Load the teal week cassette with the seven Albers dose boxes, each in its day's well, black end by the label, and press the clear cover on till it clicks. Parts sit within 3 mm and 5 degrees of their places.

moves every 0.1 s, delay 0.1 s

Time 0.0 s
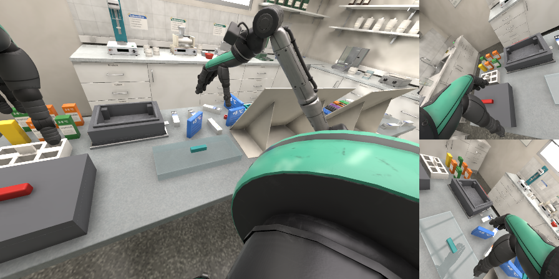C538 R506549367500600500422500563096t515488623i521606624m504606625r487607622l472604602e581557327 L438537302500600500578500437096t515512623i521394624m504394625r487393622l472396602e409502217 E449533

hold
E490493
E464476
E432455
E407439
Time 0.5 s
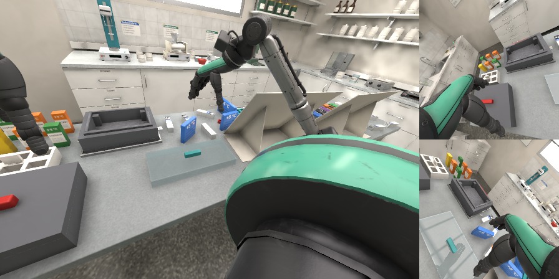C533 R491551366500600500416500554096t515488623i521606624m504606625r487607622l472604602e570558336 L431539294499600500584501446096t515512623i521394624m504394625r487393622l472396602e411504206 E443529

E401434
E417445
E448465
hold
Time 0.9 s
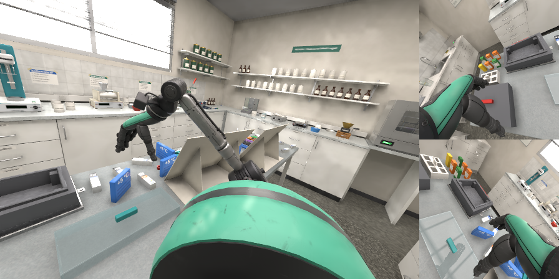C517 R444556354500600500402500520096t515488623i521606624m504606625r487607622l472604602e529564354 L413544265499600500598501480096t515512623i521394624m504394625r487393622l472396602e427509177 E422515

hold
hold
hold
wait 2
R503506495500496500500 L503506493500504500500
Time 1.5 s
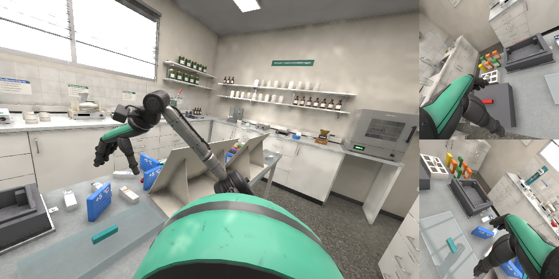C515 R440556353500600500401500517096t515488623i521606624m504606625r487607622l472604602e525564355 L412544263499600500599501483096t515512623i521394624m504394625r487393622l472396602e429510174 E420514

R507512490500492500500 L507512485500509500500
R510518484500489500500 L510518478500513500500
R511521481500486500500 L511520474500515500500
R512523480500485500500 L511522472500516499500
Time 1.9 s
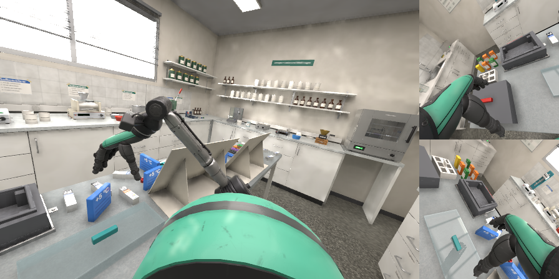C515 R443562348500600501400500505096t515488623i521606624m504606625r487607622l472604602e527572352 L415550256499600500595501469096t515512623i521394624m504394625r487393622l472396602e427515162 E420514

R512523481499485500500 L512522473500516499500
R512523482499485499500 L512523473500516499500
R511522483500486499500 L512523473500516500500e509521460
R509517485500489500500 L511522473500516500500e513519461
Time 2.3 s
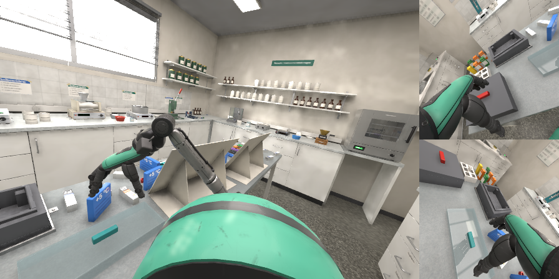C515 R447571341500600500401500486096t515488623i521606624m504606625r487607622l472604602e530580347 L420559246499600500587501451096t515512623i521394624m504394625r487393622l472396602e428522150 E420514

R507512489499492500500 L511521475500515499500
R504506494 L509516479500513499500
L507513485500510499500
R500500500500500500500 L504507492
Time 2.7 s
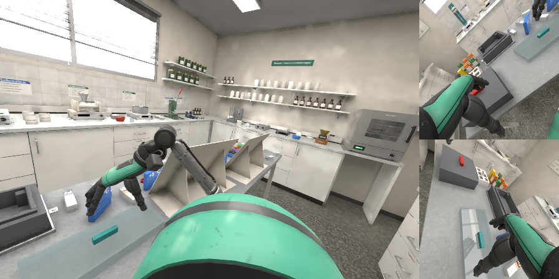C515 R450577336500600500403500474096t515488623i521606624m504606625r487607622l472604602e532585344 L424568235499600500573501432096t515512623i521394624m504394625r487393622l472396602e435532133 E420514

R500500501
hold
hold
hold
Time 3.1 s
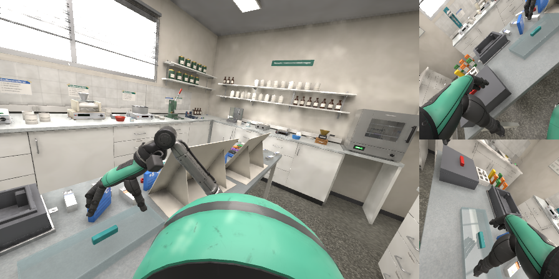C515 R450577336500600500403500474096t515488623i521606624m504606625r487607622l472604602e532585343 L425569234500600500571500430096t515512623i521394624m504394625r487393622l472396602e436532132 E420514

R500500500
R500501500 L499500500
Re505494498 L499501500e502495499
Re508490495 L500501500e504491499
R500500500e509488493 Le505488498
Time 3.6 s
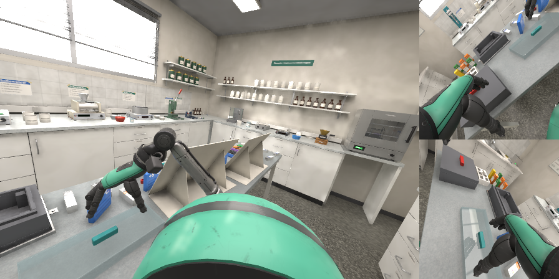C515 R450578336500600500403500474096t515488623i521606624m504606625r487607622l472604602e533586343 L424571234500600500571500430096t515512623i521394624m504394625r487393622l472396602e436533132 E420514

Re509489491 Le504488499
R500501500e510488491 Le504488499
Re509487492 L500500500e504488499
R500500500e508489492 L500500500e504489499
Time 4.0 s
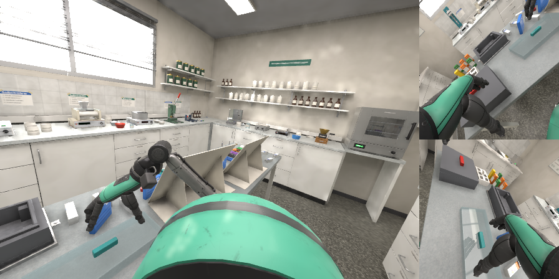C515 R445587337500600500404500474096t515488623i521606624m504606625r487607622l472604602e532589341 L420579235500600500571500430096t515512623i521394624m504394625r487393622l472396602e433536132 E420514

Re506491494 Le503491499
R500499500 L500499500
hold
hold
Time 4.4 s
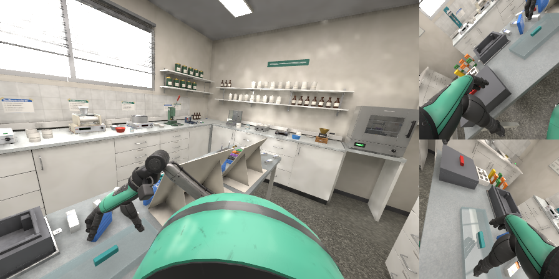C515 R443591338500600500403500474096t515488623i521606624m504606625r487607622l472604602e533590339 L418584235500600500571500430096t515512623i521394624m504394625r487393622l472396602e432537132 E420514

hold
hold
R501499499
hold
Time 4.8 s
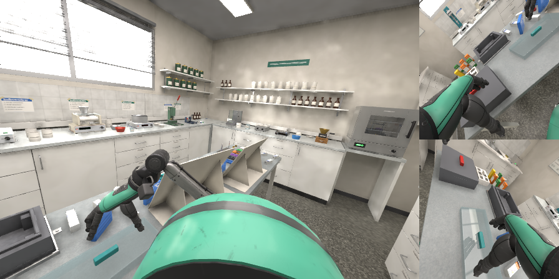C515 R444591337500600500404500474096t515488623i521606624m504606625r487607622l472604602e533590339 L419584235500600500571500430096t515512623i521394624m504394625r487393622l472396602e432537132 E420514

B493498496
B481495490
L503499500 B467492483
B456490477
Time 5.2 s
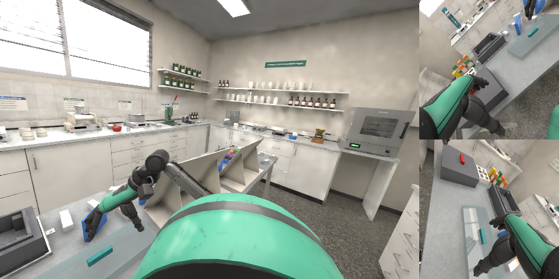C515 R444591337501600500404501474096t515488623i521606624m504606625r487607622l472604602e533590339 L419584235501600500571500430096t515512623i521394624m504394625r487393622l472396602e434537132 E420514

B447488472
B441487469
B438486468
B440486468
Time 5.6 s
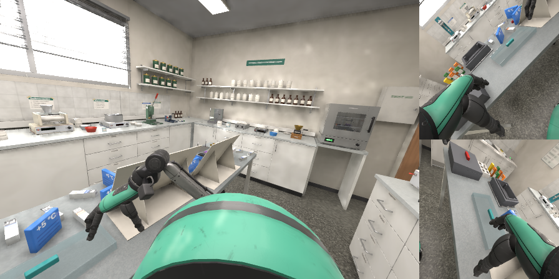C515 R444591337500600500403500474096t515488623i521606624m504606625r487607622l472604602e528590339 L419584235500600500571500430096t515512623i521394624m504394625r487393622l472396602e430537131 E420514

B445487471
B452489475
B462491480
B476494487
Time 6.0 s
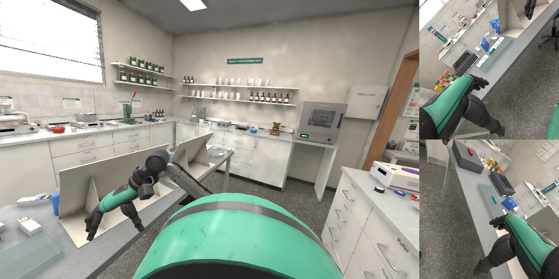C515 R443591337499600500403499474096t515488623i521606624m504606625r487607622l472604602e529591339 L418583235500600500571500430096t515512623i521394624m504394625r487393622l472396602e430537131 E420514

B489497494
B497498499
B500496500
B500493499
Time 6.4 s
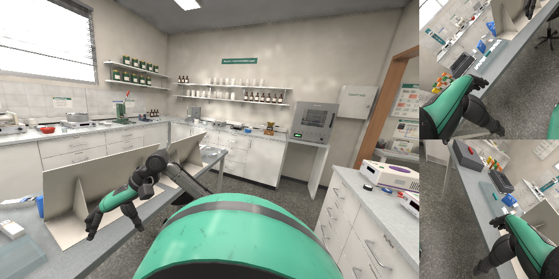C515 R444591337500600500403500474096t515488623i521606624m504606625r487607622l472604602e533591339 L419584235500600500571500430096t515512623i521394624m504394625r487393622l472396602e433537132 E420514

B500490498
B499487498
B499484498
B498482497
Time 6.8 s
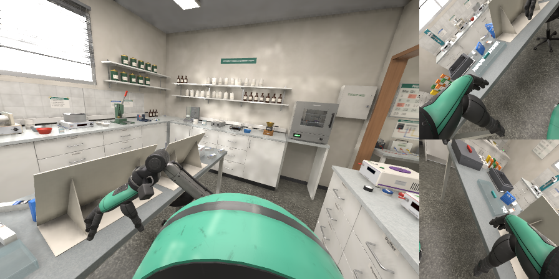C515 R444591337500600500403500474096t515488623i521606624m504606625r487607622l472604602e532590338 L419584235500600500571500430096t515512623i521394624m504394625r487393622l472396602e432537131 E420514

B499479497
B498476496
L501499501 B498473496
B497470495
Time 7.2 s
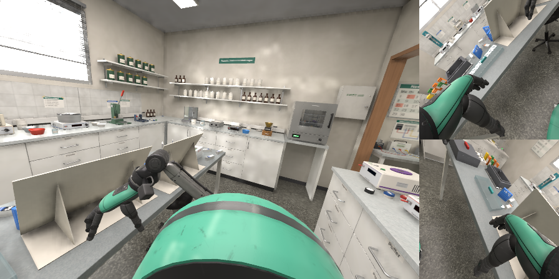C515 R444591337500600500404500474096t515488623i521606624m504606625r487607622l472604602e533590339 L419584235500600500571500430096t515512623i521394624m504394625r487393622l472396602e433537132 E420514

B497467495
B497465494
B497463494
B496461494
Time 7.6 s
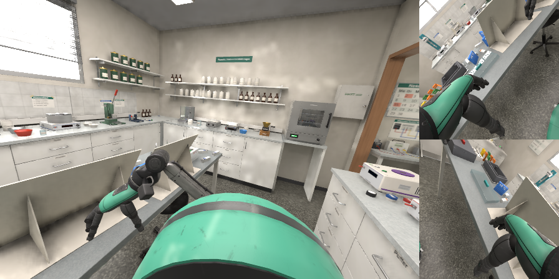C515 R444591337500600500403500474096t515488623i521606624m504606625r487607622l472604602e533590339 L419584235500600500571500430096t515512623i521394624m504394625r487393622l472396602e433537132 E420514

B496458494
B496456493
B496454492
B496452492
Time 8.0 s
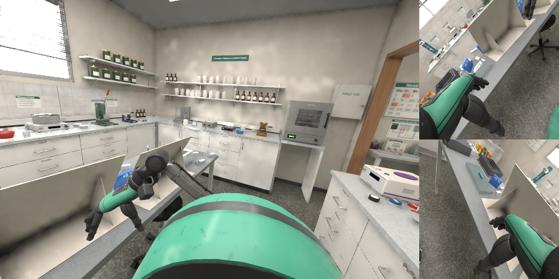C515 R444591337500600500403500474096t515488623i521606624m504606625r487607622l472604602e532590337 L419584235500600500571500430096t515512623i521394624m504394625r487393622l472396602e432537130 E420514

B496450492
B495449492
B495448492
B495446491
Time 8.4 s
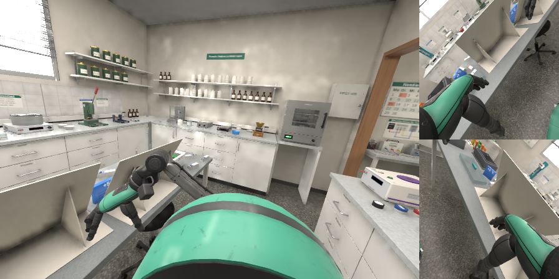C515 R444591337500600500404500474096t515488623i521606624m504606625r487607622l472604602e533590339 L419584235500600500571500430096t515512623i521394624m504394625r487393622l472396602e433537132 E420514

B495445491
R500500501 B495444491
B495443491
B495441491
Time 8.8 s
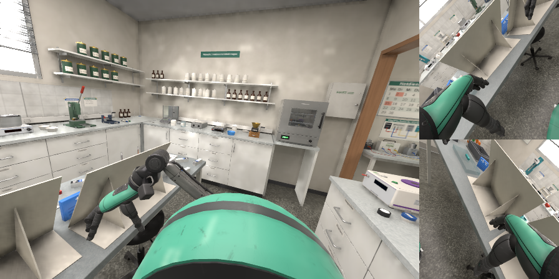C515 R444591337500600500404500474096t515488623i521606624m504606625r487607622l472604602e533590339 L419584235500600500571500430096t515512623i521394624m504394625r487393622l472396602e433537132 E420514

B494441491
B494440490
B494440490
B495440490
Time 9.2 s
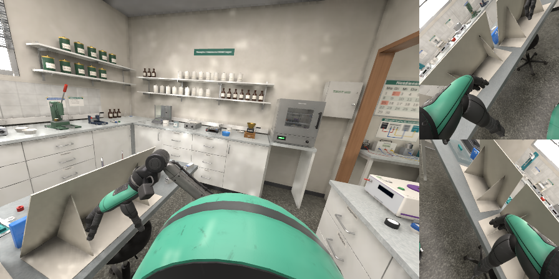C515 R444591337500600500403500474096t515488623i521606624m504606625r487607622l472604602e533590339 L419584235500600500571500430096t515512623i521394624m504394625r487393622l472396602e433537132 E420514

B495440490
B495440491
B494440491
B494440490
